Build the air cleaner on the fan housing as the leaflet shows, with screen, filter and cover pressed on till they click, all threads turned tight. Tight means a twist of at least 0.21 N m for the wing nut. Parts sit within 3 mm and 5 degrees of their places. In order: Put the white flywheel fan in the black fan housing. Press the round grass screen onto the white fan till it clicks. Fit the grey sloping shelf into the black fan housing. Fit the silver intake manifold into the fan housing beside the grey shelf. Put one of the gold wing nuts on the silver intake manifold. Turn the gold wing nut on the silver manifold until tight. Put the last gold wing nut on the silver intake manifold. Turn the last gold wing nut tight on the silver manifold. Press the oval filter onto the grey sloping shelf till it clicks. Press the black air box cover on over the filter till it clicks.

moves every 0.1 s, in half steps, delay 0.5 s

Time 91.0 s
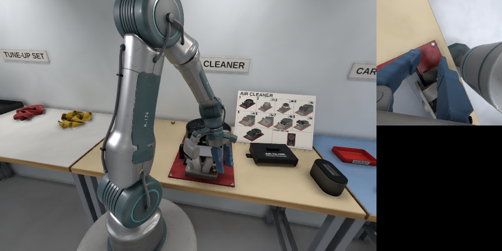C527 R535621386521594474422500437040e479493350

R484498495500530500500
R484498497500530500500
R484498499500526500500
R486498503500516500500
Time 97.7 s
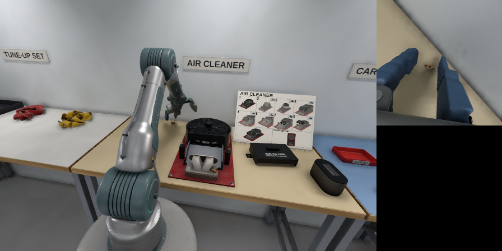C527 R477623525486575564592486536046e474522404

R500530498
R496522496
R492510494
hold
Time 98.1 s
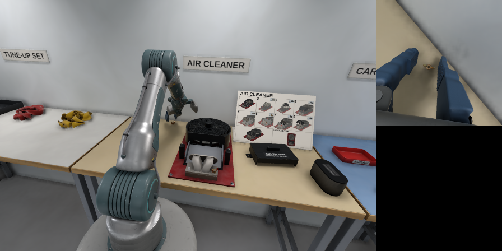C527 R478625526484575565591486539046e476525406

hold
hold
R498498498500500500460
R498498498500500500460
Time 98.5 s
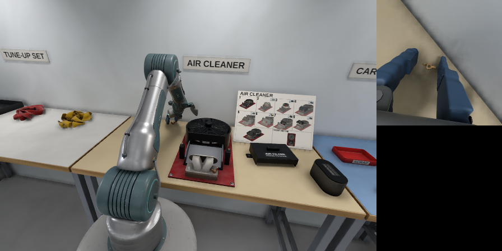C527 R478631526483574565590486540046e476527408

R498496498500500500460
R500496498500500500463
hold
hold
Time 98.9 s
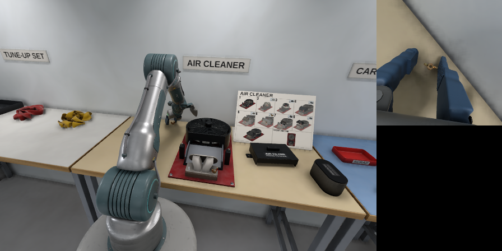C527 R477631526483574565590485540046e476527408

hold
R498496496
R498490496
R498480496
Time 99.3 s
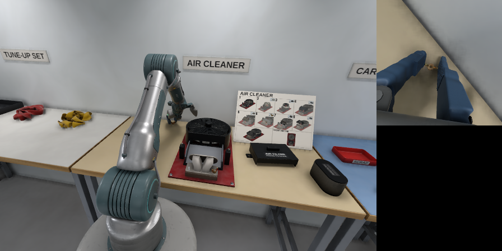C527 R477631526483575564590486540029e476527408

R498464498
R498448498
R500444498
R500454496
R500474496
